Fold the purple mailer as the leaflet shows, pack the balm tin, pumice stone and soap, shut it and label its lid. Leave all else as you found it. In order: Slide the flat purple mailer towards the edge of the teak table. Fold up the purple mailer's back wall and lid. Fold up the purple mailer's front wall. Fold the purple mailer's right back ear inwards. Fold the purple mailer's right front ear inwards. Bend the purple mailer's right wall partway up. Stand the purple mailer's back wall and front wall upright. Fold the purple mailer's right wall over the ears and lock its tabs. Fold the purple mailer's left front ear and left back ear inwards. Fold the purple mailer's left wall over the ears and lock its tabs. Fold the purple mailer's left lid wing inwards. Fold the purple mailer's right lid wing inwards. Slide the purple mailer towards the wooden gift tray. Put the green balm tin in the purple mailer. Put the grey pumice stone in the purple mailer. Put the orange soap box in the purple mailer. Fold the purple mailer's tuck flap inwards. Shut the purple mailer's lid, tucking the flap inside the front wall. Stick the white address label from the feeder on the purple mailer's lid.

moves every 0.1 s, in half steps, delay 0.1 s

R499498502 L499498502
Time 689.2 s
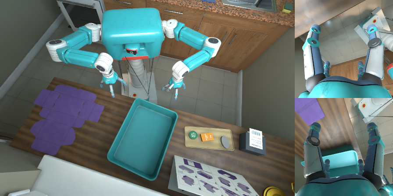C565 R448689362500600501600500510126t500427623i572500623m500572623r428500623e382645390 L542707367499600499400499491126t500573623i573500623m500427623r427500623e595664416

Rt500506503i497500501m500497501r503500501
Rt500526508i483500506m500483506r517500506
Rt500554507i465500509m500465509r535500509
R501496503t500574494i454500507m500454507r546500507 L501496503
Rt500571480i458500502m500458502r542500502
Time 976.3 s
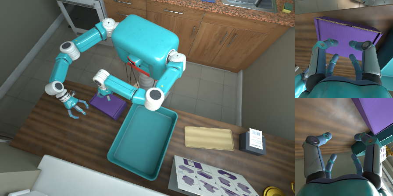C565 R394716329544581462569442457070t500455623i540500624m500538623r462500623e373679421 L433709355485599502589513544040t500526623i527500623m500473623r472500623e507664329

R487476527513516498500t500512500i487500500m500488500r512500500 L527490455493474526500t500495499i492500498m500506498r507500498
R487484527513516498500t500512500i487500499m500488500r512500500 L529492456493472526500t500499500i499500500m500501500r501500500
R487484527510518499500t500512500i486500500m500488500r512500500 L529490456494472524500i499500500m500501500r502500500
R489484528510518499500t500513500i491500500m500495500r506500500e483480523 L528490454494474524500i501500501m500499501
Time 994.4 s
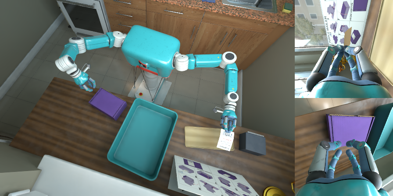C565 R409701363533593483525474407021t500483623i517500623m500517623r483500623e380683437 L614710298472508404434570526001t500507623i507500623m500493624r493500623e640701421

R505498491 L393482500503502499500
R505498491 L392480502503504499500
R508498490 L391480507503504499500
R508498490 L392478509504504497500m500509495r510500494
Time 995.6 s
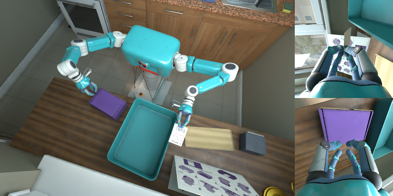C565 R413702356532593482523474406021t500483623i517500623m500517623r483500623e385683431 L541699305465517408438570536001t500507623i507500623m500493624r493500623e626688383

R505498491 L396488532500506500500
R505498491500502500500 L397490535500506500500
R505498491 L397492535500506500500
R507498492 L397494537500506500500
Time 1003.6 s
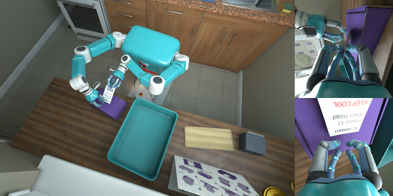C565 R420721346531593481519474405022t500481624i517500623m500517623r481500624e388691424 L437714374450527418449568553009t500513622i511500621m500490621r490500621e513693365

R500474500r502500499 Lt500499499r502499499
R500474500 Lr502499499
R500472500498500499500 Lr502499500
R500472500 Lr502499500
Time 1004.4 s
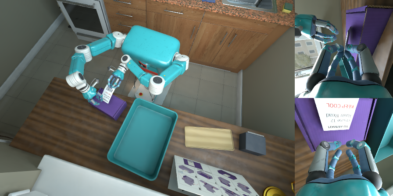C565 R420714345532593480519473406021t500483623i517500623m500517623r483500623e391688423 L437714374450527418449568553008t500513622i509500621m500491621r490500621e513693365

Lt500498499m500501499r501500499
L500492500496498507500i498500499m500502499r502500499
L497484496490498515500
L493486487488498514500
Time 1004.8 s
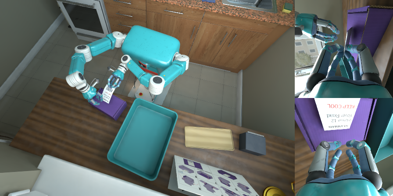C565 R420713345532593480519473406021t500483623i517500623m500517623r483500623e391688423 L436712373449521417445567550007t500512622i509500621m500492621r490500621e513693366

L488494473492498510500
L483500464498500508500i499500500
L482504463499500506500e507508492
R502496501e502494501 L487502477500500504500t500499500i498500499m500502499r502500499e504502497
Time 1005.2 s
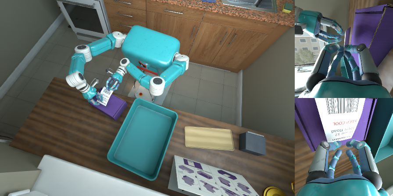C565 R420714345532593480519473406021t500483623i517500623m500517623r483500623e391688423 L433712367449516416441565548006t500511621i509500621m500492621r491500621e514694364

L495498493t500500501i499500500m500501500r501500500
hold
hold
R500504500501500498500 L499502497501502498500t500499500m500502500
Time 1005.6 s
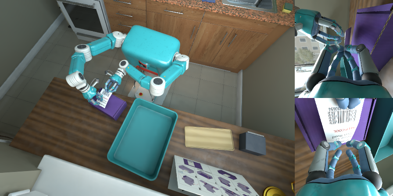C565 R420713345532593480519473406021t500483623i517500623m500517623r483500623e391687424 L432713365449515416440564548006t500511622i509500621m500492621r491500622e514694364

R501506503 L498504495504504497500m500502499r502500499
R503512504 L498506495504504497500i498500499
R503514504 L498506495504504497500m500502499
R501520503 L499506497504504497500
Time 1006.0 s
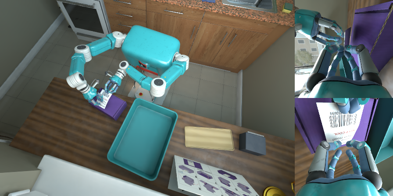C565 R420716346533593481519474405021t500483623i517500623m500517623r483500623e390688424 L432714364447518417442564551005t500510622i509500621m500492621r491500622e515695363

R502524501 L500508500505502496500
R501528503 L499508502506500497500
R501528503 L501508503506500497500
R501528503 L501508503507500495500
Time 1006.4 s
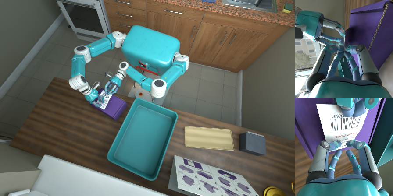C565 R420722346533593481519473405021t500483623i517500623m500517623r483500623e388691424 L431716363446522419444563554005t500510622i508500621m500492621r491500622e516696362

R502524501 L501508503507500495500
R501514503
L502500501
hold
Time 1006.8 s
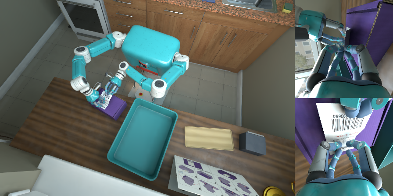C565 R420725346533592480519473406019t500485622i517500623m500517623r485500622e386694425 L431718364447527420446563556005t500510622i508500621m500492621r491500622e516697362

Rr498500501 Lt500499499i497500499m500503499r503500499
Rt500497501
Rt500497502
Rt500496502r497500501 Lt500499500
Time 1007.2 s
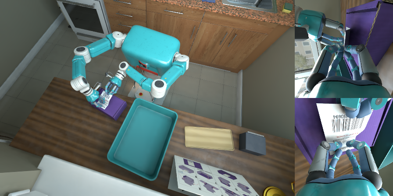C565 R420725346533592480519473406019t500485622i517500623m500517623r485500622e386694425 L432718363447527420446563556005t500510621i508500621m500492622r491500622e516697361

Rr497500502 L501496498
hold
Rt500495502r496500502
Rt500495503
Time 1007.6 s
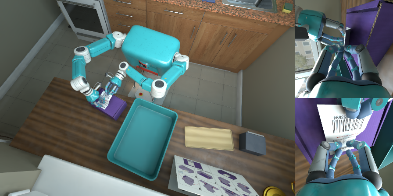C565 R420725346533592480519473406019t500485622i517500623m500517623r485500623e386694425 L432718363447527420446563556005t500510622i508500621m500492622r492500622e516697361

hold
Rt500494503r495500502
R501508498
hold
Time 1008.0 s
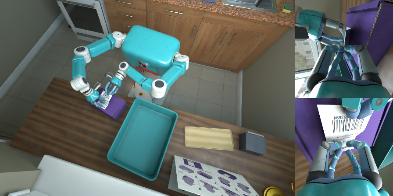C565 R420725346533592480519473406019t500485623i517500623m500517623r485500623e386694425 L432718363447527420446563556005t500510622i508500621m500492622r492500622e516697361

R500510500t500493502r495500502
Rr494500502 L500498500
R500510500502500501500t500493503
Rt500493503
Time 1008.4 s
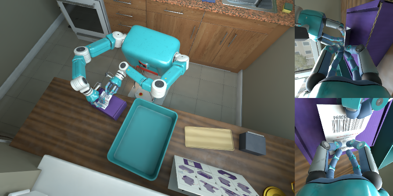C565 R420725346533592480519473406019t500484622i517500623m500517623r484500622e386694425 L432718363447527420446563556005t500510622i508500621m500492622r492500622e516697361

Rr494500503
Rt500492503
Rr493500503
hold
Rt500491503 Li499500499m500501499r501500499
Lt500501500i499500500m500501500r501500500
Rt500491504r492500503 Lt500502500i502500500m500498500r498500500
Lt500503500i503500500m500497500r497500500
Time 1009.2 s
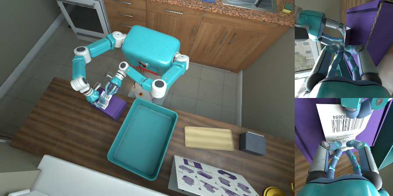C565 R420725346533593481519473405019t500484622i517500623m500517623r484500623e387694425 L432718363447527420446563556005t500510622i508500621m500492622r492500622e516697361

Rt500491504 Lt500505500i504500500m500496500r495500500
Rr492500503 Lt500510501i509500500m500490500r489500501
Rt500490503 Lt500516502i513500501m500487501r482500502
Lt500511501m500488501r480500502
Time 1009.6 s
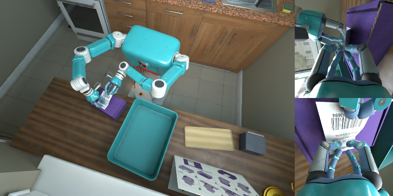C565 R420725346533592480519473405019t500484623i517500623m500517623r484500623e387694425 L431718363447527420446563556013t500514621i512500621m500488622r490500620e516697361

Rr492500503 Lt500505501i508500501r479500503
Lr483500502
Rr492500503 Lr493500502
Li501500501r504500501
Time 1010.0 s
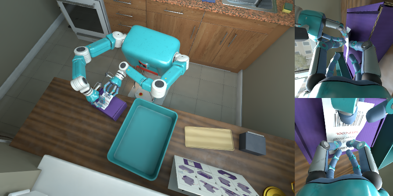C565 R420725346533592480519473406021t500483623i517500623m500517623r483500623e387694425 L432718363447527420446563556035t500525623i523500622m500477623r470500623e516697361

Lm500499500r507500500
Lr507500499
hold
Lr502500500
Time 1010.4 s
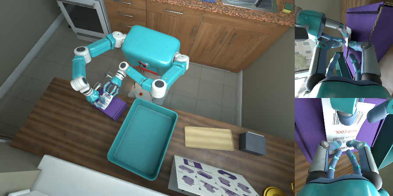C565 R420725346533592480519473406021t500483623i517500623m500517623r483500623e387694425 L432718363447527420446563556036t500524623i524500623m500475623r474500623e516697361

hold
L499498502
Rt500491504
hold
Rr491500504
hold
R500510500 L499498502
Rt500492503r492500503 L503496506
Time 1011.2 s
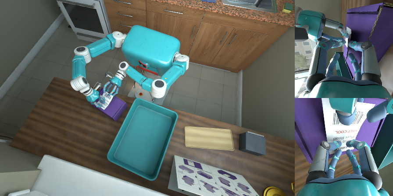C565 R420725346533592480519473406021t500483624i517500623m500517623r483500624e387694425 L432718363447527420446563556036t500524623i524500623m500475623r475500623e516697362

L508494514
L512492516
Rt500493502 L511492517e498492504
L512490520e497488505
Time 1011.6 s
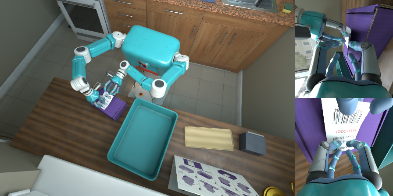C565 R420725346533593481519473405021t500483624i517500623m500517623r483500624e387694425 L433717366447527420446563556036t500524623i524500623m500475623r475500623e516697362

L515488527e497488505
L519484531
Rt500494502r492500502 L521482532
L514488519
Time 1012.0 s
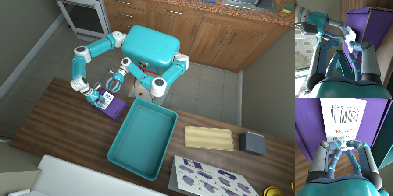C565 R420725346532593480519473405021t500483624i517500623m500517623r483500624e387694425 L436715371447527420446563556036t500524623i524500623m500475623r475500623e516694363

L505494507
hold
Rt500495502
R502508505 L505496496t500504500i505500500m500496500r496500500
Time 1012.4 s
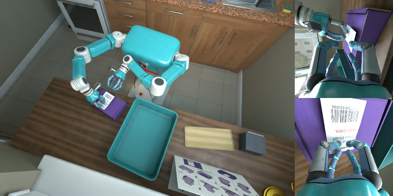C565 R420725346533593481519473405021t500483623i517500623m500517623r483500623e387694425 L438714374447527420446563556036t500524623i524500623m500475623r475500623e515694363

R513496523 L529490480499500497500t500507500i507500500m500493500r493500500
R523484542 L558480461497500496500e559484464
R524492543t500497501r495500502 L573474451496498495500r496500500e572476460
R518506533t500502499r502500499 L574474452496498495500e578484463
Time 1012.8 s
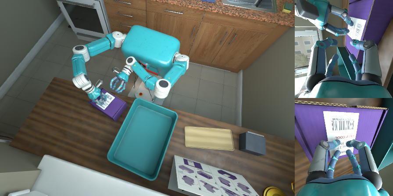C565 R424724352532593481519474405025t500478625i517500623m500517623r476500625e383693429 L448710366448526419448565555049t500531623i531500623m500469623r469500623e526691357

R511520517t500505498r506500498 L573476451496498495500e580490466
R505520507r506500498 L568478455497498494500e580488471
R501516503r504500499 L542484473e550494484
R500514500 L514494492e516498495
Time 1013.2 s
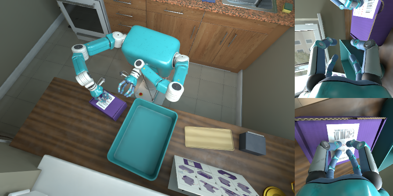C565 R425726355532593481519473405019t500484622i517500623m500517623r484500622e381694430 L461706358449526418449568553050t500531623i531500624m500468623r468500623e539689352

Rr500500501
Rr498500502 L500498500
R503508499t500497502
R514494517t500496503r497500502
R524480536r496500502
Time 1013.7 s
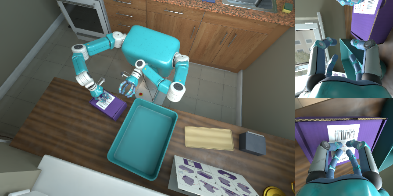C565 R425726355533593481519474405018t500486622i517500623m500517623r486500622e381694430 L462707357450527418449568553050t500531623i531500624m500468623r468500623e541689351

R523486538t500496502r496500502
R517502527t500499500r499500500
R508518514t500501499
R503516506
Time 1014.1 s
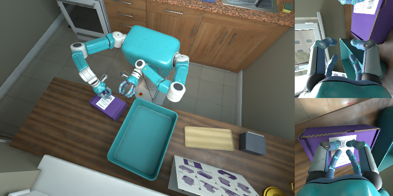C565 R430725362533593481519474405021t500482624i517500623m500517623r483500624e378694434 L462707357450527418449568553050t500531623i531500624m500468623r468500623e541689351

R502514501
hold
R501510498
Rr497500501
R501504498t500492501i505500500m500505500r492500501
R497470501t500481501i513500500m500513500r481500501e507478499
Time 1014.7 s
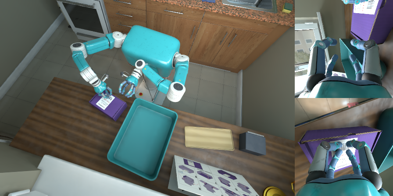C565 R430726362533593481519474405018t500485622i517500623m500517623r485500622e378694434 L462707357450527418449568553050t500531623i531500624m500468623r468500623e541689351

R492432507t500476501i514500500m500514500r476500501
R476416528t500486500r485500500
R457432549t500498500i506500500r496500500
R444448561r502500500
